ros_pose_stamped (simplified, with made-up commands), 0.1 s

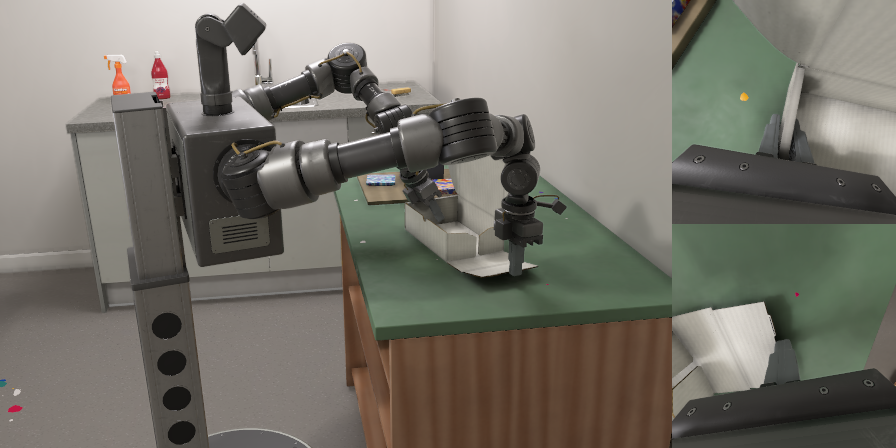R 596 -298 34, 0 0 -100, 2 -100 0, 0. L 599 84 28, 49 6 -87, 2 -100 -5, 13. Base. Camera -154 -1461 652, 28 89 -35, 95 -31 -4
right_pose: {position: {x: 0.5964, y: -0.2984, z: 0.0338}, orientation: {x: -1.000, y: -0.010, z: -0.002, w: 0.000}}
right_gripper: {position: 0.0000}
left_pose: {position: {x: 0.5994, y: 0.0836, z: 0.0281}, orientation: {x: -0.966, y: -0.003, z: -0.256, w: 0.029}}
left_gripper: {position: 0.0133}
base: {forward: 0.0000, left: 0.0000, turn_left: 0.000}

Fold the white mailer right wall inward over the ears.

right_pose: {position: {x: 0.5939, y: -0.2878, z: 0.0522}, orientation: {x: -0.999, y: -0.012, z: 0.001, w: 0.036}}
left_pose: {position: {x: 0.6029, y: 0.0845, z: 0.0206}, orientation: {x: -0.964, y: -0.005, z: -0.266, w: 0.030}}
base: {forward: 0.0001, left: 0.0000, turn_left: 0.001}
